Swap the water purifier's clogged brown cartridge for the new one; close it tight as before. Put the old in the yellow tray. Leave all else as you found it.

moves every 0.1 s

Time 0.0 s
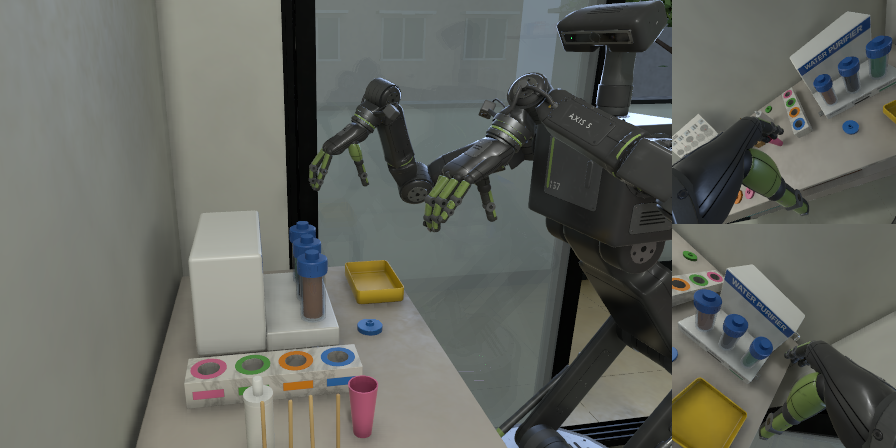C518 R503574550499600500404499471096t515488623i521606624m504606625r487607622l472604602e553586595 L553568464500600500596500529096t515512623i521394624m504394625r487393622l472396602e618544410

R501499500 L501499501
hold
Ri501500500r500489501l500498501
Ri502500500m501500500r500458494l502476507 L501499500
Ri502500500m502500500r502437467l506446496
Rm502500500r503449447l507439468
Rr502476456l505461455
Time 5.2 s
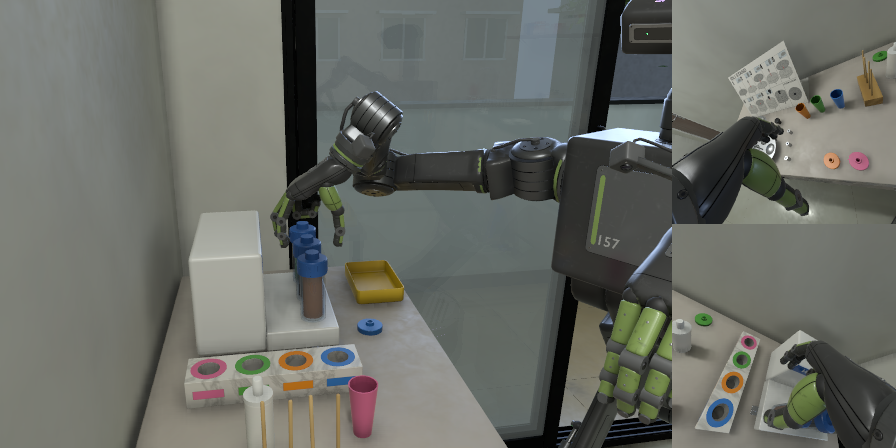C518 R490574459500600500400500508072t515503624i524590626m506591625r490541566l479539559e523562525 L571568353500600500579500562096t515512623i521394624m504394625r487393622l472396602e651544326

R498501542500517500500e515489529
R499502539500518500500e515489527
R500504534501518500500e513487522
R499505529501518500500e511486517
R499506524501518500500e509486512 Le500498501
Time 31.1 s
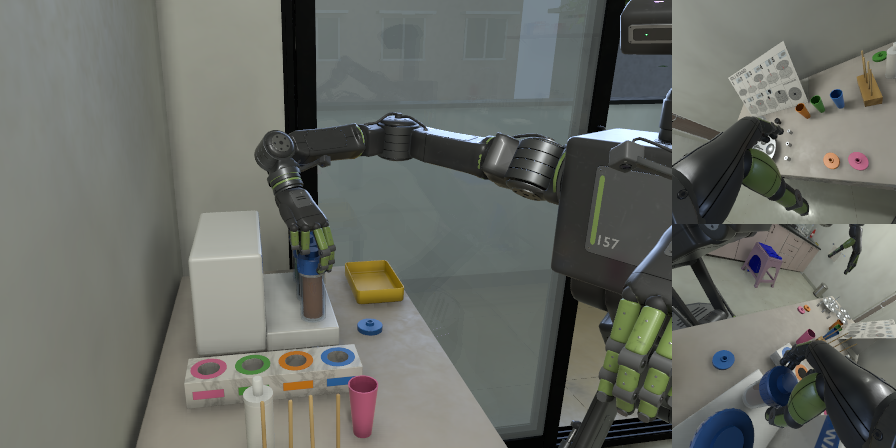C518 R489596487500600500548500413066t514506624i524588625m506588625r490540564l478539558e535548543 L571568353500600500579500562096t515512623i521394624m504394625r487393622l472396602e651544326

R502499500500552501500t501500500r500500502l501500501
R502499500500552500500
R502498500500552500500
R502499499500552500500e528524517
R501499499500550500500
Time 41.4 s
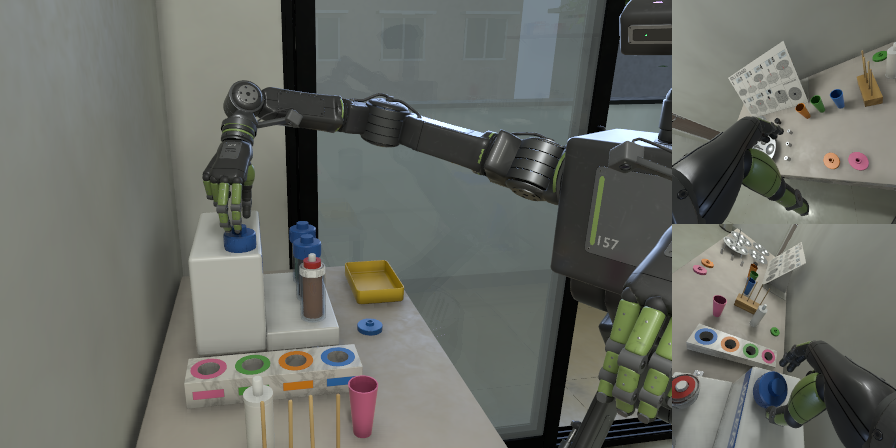C518 R458572480500600500484500401062t514508625i524585625m506585626r490541561l478540555e526537529 L571568353500600500579500562096t515512623i521394624m504394625r487393622l472396602e651544326

R532483506500507500500
R544490510500507500500r500500502l501500502
R551497512500506500500m501500500r500500502
R551508511500507500500r500500502l501500502
R545518509500508499500r500500502
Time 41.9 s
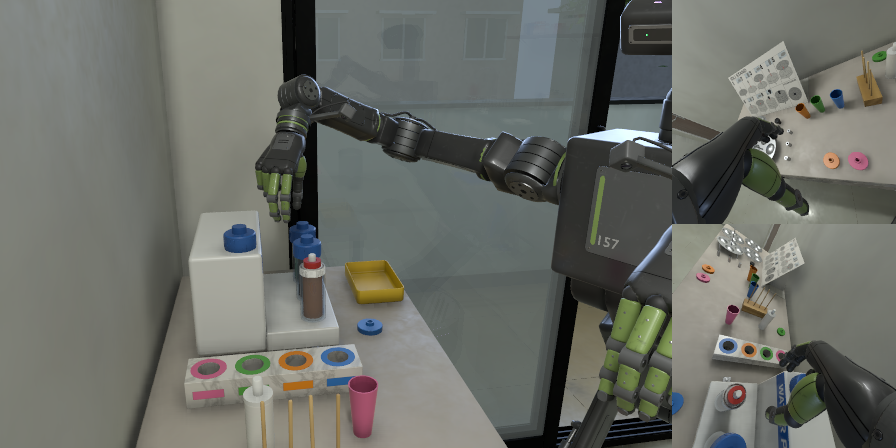C518 R482571485499600500470499405062t514508625i524585625m507585626r490541564l479539558e540549549 L571568354500600500579500562096t515512623i521394624m504394625r487393622l472396602e651544326

R533527506500508499500r500500502
R521532503501507499500l500500501e520530513
R511527501500505499500e512520507
R504517499500503500500
R502509500
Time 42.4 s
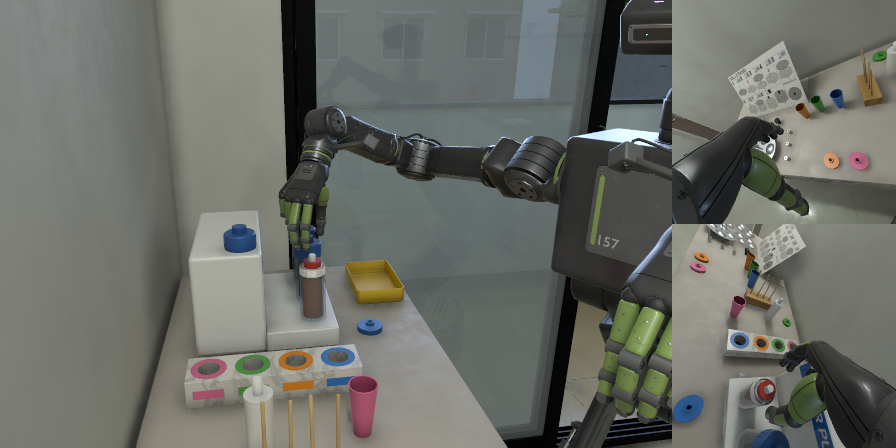C518 R489585487500600500461500408062t514508625i524585625m507585626r490541566l478539560e549562555 L571568353500600500579500562096t515512623i521394624m504394625r487393622l472396602e651544326

R502503500
hold
hold
hold
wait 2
R502504500t501510500i500495500m500495500
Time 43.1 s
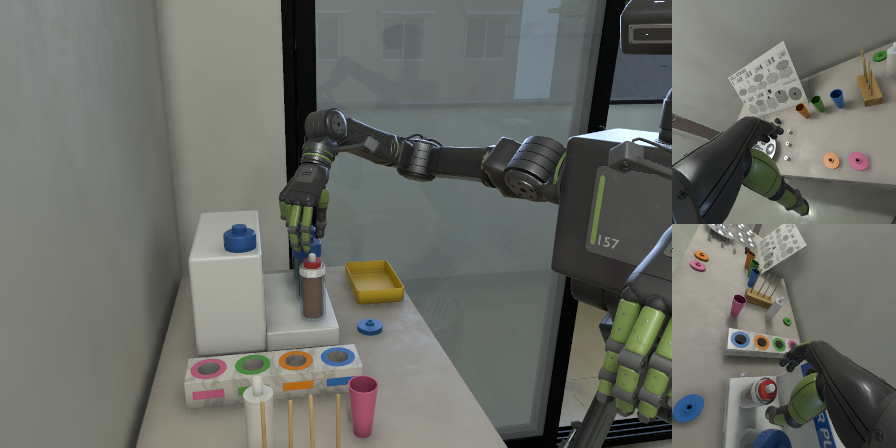C518 R489586487500600500461500408062t514508625i524585625m507585626r490541566l478539560e549563556 L571568353500600500579500562096t515512623i521394624m504394625r487393622l472396602e651544326

R502510500
R502516500t500504500i500495500m500495500
R502518499t500503500i500495500m500495500
R502516500t500503499i499497500m500497499
R502512500t500502500i500497500m500498500
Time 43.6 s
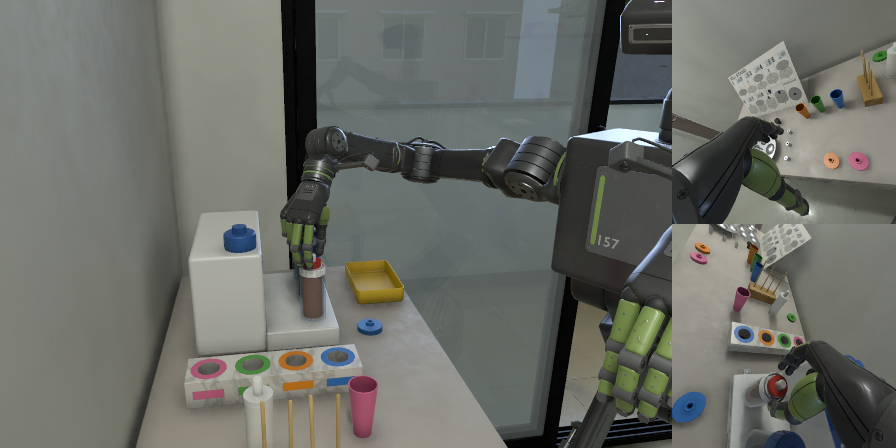C518 R489595487500600500461500408044t515518624i524577625m507577625r490541566l478539560e551564557 L571568353500600500579500562096t515512623i521394624m504394625r487393622l472396602e651544326

R501505500t500506499i499496499m500496499l501500499
Rt500499500i500499500m500499500l501500500
hold
hold
Rt500504500i500495500m500495500
R502499499m500495500
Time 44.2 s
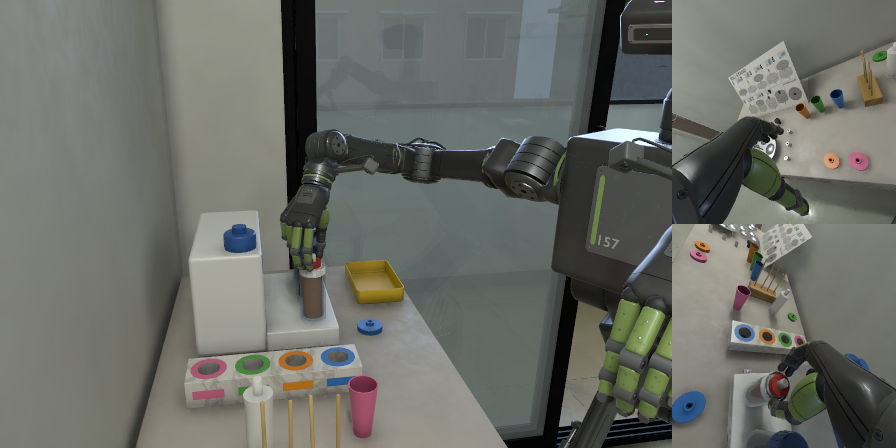C518 R489596487500600500461500408039t515519624i524574625m507573625r490541566l479539559e552565557 L571568353500600500579500562096t515512623i521394624m504394625r487393622l472396602e651544326

Ri500495500m500495500
Rt500504500i500495500m500495500
Ri500495500m500495500
Rt500503500i500495500m500495500
Rt500499500i500495500m500501500
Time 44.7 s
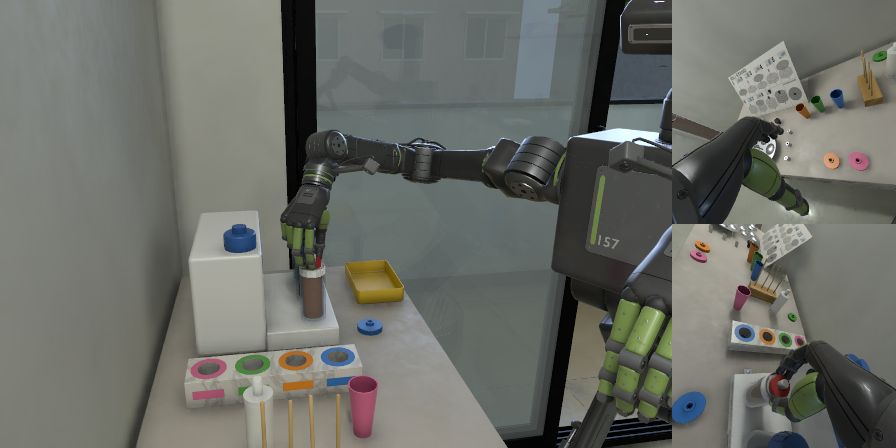C518 R489596487500600500461500408029t515523624i524567626m507567626r490541566l479539559e552565557 L571568353500600500579500562096t515512623i521394624m504394625r487393622l472396602e651544326

Rt500502500i500499500m500499500
Rt500507499i500498499m500497499r500500499l500500499
Rt501513497i499496498m499494498r500500497l500500497
R501495500500501500500t501510498i499496499m500496499
R501488500500502500500i499495499m500495498r500500497
